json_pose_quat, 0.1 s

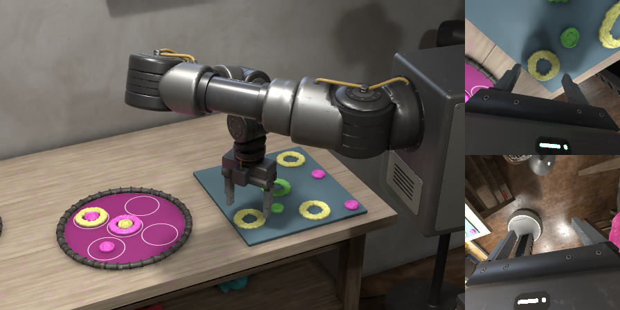R 448 -379 326, 0 0 -100, 0 -100 0, 110. L 385 348 51, 0 1 -100, -74 -67 -1, 82. Camera -932 779 1010, 82 -25 -51, -29 -96 -1
{"right": {"position": [0.448, -0.379, 0.326], "rotation": [0.000, -1.000, 0.000, 0.000], "gripper": 0.110}, "left": {"position": [0.385, 0.348, 0.051], "rotation": [0.003, -0.914, 0.405, 0.001], "gripper": 0.082}}

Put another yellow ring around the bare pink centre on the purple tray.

{"right": {"position": [0.448, -0.379, 0.327], "rotation": [0.000, -1.000, 0.001, 0.000]}, "left": {"position": [0.385, 0.345, 0.051], "rotation": [-0.001, -0.914, 0.405, -0.001]}}
